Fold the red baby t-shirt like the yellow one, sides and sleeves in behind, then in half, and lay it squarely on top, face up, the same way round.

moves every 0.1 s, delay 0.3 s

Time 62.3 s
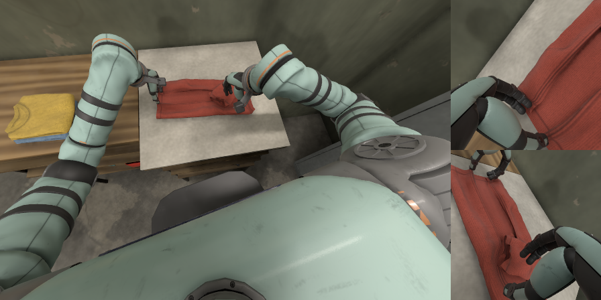C572 R512599323500600499447501585040t513513604i518565605m503565605e592585306 L450610333501599483506483402040t513487604i518434605m503434605e414595261 E480563

L500486499504506500500
L500487498504505500500
L500489498503504500500
L500491499502503500500
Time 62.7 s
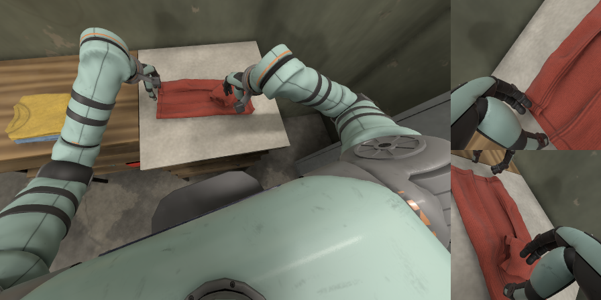C572 R512599323500600499447501585040t513513604i518565605m503565605e592585306 L450605333500599489497489401040t513487604i518434605m503434605e412594261 E480563

L500494499501502500500
hold
hold
R501498501500498500500 L502498498500502500500
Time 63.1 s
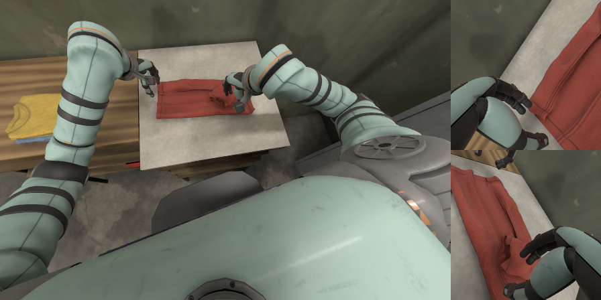C572 R512599323500600499447501585040t513513604i518565605m503565605e592585306 L450601333499600493492493401040t513487604i518434605m503434605e411593261 E480563

R502498505500496500500t500505500i500497500m500499500 L506497497501504500500t500495500i500503500m500502500
R503499507500495500500t500502500i500499500 L508496497501505499500t500498500i500502500
R504499507500494500500t500506500i500496500m500498500 L509497497500506499500t500494499i500504499m500503499
R504499508500492500500t500499500i500500501m500500501 L511496496501507500500t500501500i500499500m500501500
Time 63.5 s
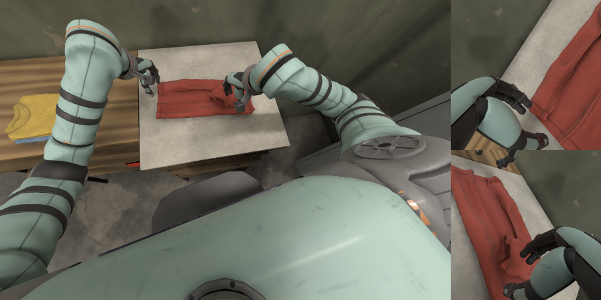C572 R513599324500600499445501584040t513513604i518565605m503565605e594585305 L450601333499600493489493401040t513487604i518435605m503434605e411593261 E480563

R505498510501492500500i500501500 L512496496501507500500i500499500m500499500
R506498511501491500500 L513496496501508499500m500499500e507502503
R506498512500490500500 L515496496501509499500
R506498512500490500500 L517496495501510500500
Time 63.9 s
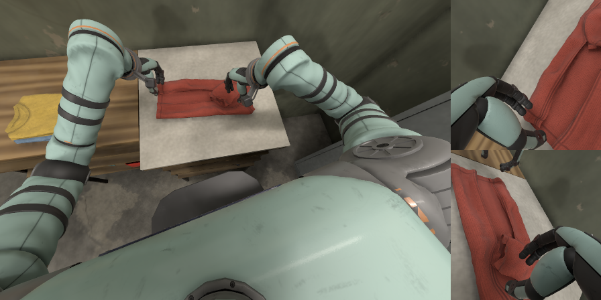C572 R514599328500600499437501578034t513516604i518563606m503564605e597585302 L455600332499600494480494402034t513483604i518437605m503437605e412593262 E480563

R505498512501490500500 L517496495501511500500
R506499512500489500500 L518497495501511499500
R506499513500487500500 L520497495501512499500
R506498513501487500500e499503499 L521497495501512499500
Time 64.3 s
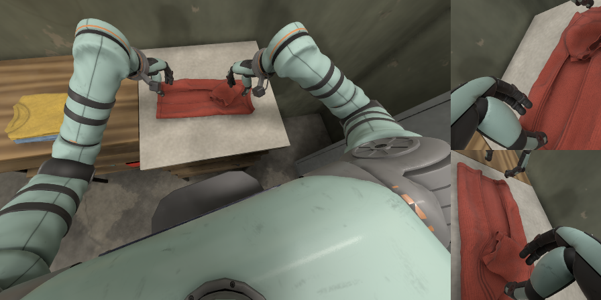C572 R517598334500600499426501567037t513515604i518564605m503565606e599585300 L462598330499600496466496406037t513485604i518436605m503436605e415593263 E480563

R505498512500487500500 L522497496501512499500
R505499510500486500500 L523498495501513499500
R505498510501487500500 L523498495501514499500
R504498508500488500500 L524498495502513499500
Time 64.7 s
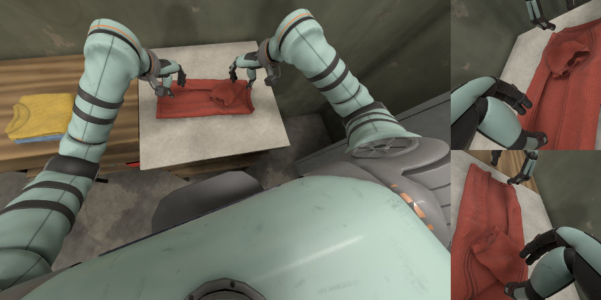C572 R520598340500600500414501551037t513515604i518564605m503565606e600585300 L471598329499600498449497414037t513485604i518436605m503436605e418593265 E480563

R504499507500490500500 L525498495502513499500
R504499507501492500500 L525498495501514499500e505491510
R503499507501493500500 L526499495500514500500e505489511
R503500507500493500500 L526500496500514500500e508489511
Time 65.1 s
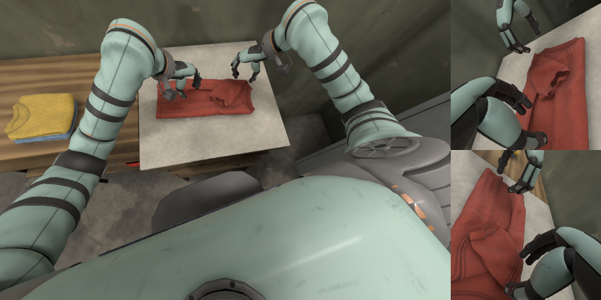C572 R522598344500600499406500534037t513515604i518564605m503565606e599584301 L482597327500600500432500426037t513485604i518436605m503436605e423592268 E480563

R503501506500493500500 L526500496500514499500e507487512
R503501506500493500500 L525501497500514499500e506486512
R503502505500493499500 L525502497500513499500e508486512
R502502504500494499500 L525502496500513500500e509486512
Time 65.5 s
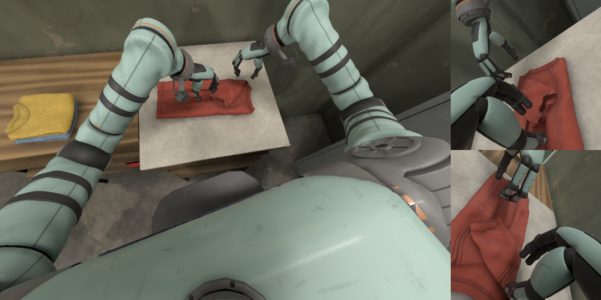C572 R524599348500600500403500522037t513515604i518564605m503565606e598584302 L494598326499600500418500443037t513485604i518436605m503436605e425587273 E480563

R502501504500494500500 L525502496500512500500e511486512
R502501503501494500500 L524502497500512499500e511486511
R501502503501495500500 L523503498500511499500e513487509
R501502502500495500500 L521503498500510499500e516492507
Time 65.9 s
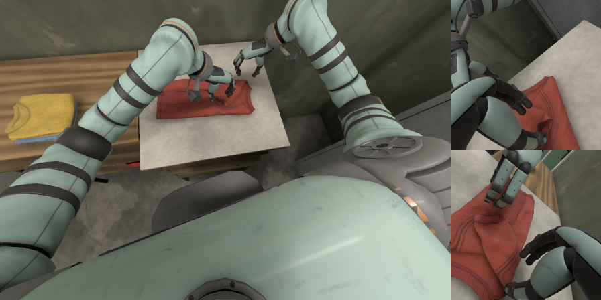C572 R525601351500600499401500512037t513515604i518564605m503565606e597583304 L506600325499600500408499461037t513485604i518436605m503436605e429581278 E480563

R501501501500495500500 L520502497501510500500
R500501501500496500500 L519503497501509500500
R500501500500496500500 L517502498500508500500
R500501499500496500500 L515502498500508499500
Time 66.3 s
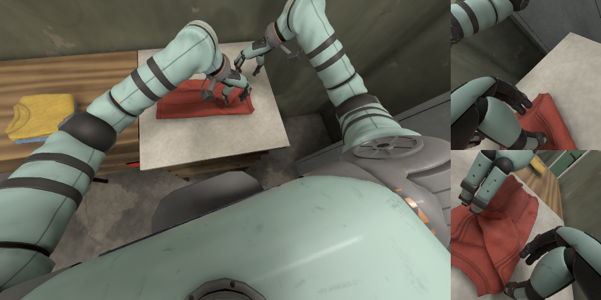C572 R526602352500600500400500504037t513515604i518564605m503565606e595584305 L516602324500600499403500477037t513485604i518436605m503436605e436576282 E480563

R500500499501497500500 L514502498500507499500
R500500499501498499500 L512501498500505500500
R500500499500498499500 L509500498501504500500e509494503
L505500498
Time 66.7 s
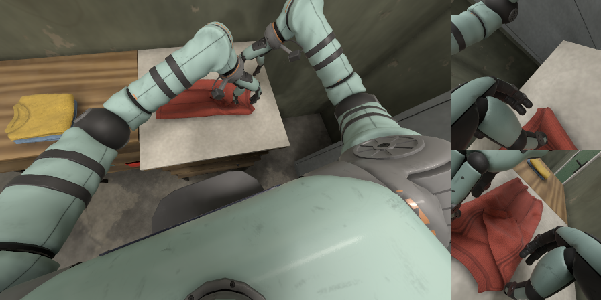C572 R526604353500600500400500498037t513515604i518564605m503565606e594584305 L524604324500600500401500490037t513485604i518436605m503436605e444575282 E480563

hold
L499498498500500500500
hold
Lt500499500i500502500m500502500
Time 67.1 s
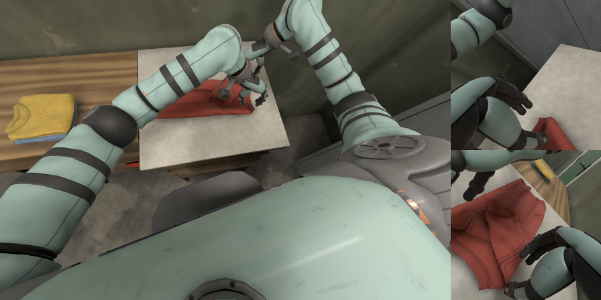C572 R526604353501600500400501495037t513515604i518564605m503565606e594584305 L527604323500600500400500495037t513485604i518436605m503436605e446574283 E480563

R500501499500500501500 L500501499500502500500t500495499m500501500
R500503499 L501503499500504501500t500499500i500501500m500501500e503494502
R500505500500500502500 L502504498500505502500t500495500i500502500m500501500e504491504
R500506500500500503500 L502505498500506502500t500501500i500500501e506493503
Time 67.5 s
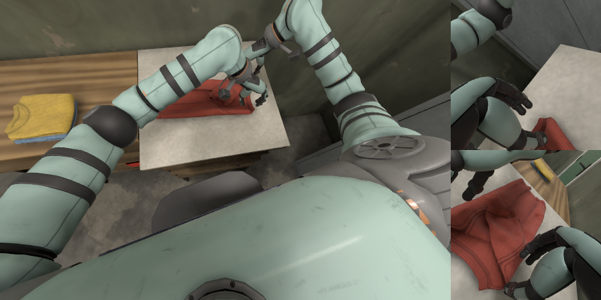C572 R526605353500600500400500495037t513515604i518564605m503565606e594584305 L527605323500600500400500496034t513484604i518437605m503437605e446574283 E480563

R500507500500500503500 L501507498500507502500t500501500e508494502
R501507499501499503500 L501507498500508503500e509493502
R501507499501500503500 L501507498500508503500e510494502
R500507499500500502500 L501507499501506502500i500500499e508495502
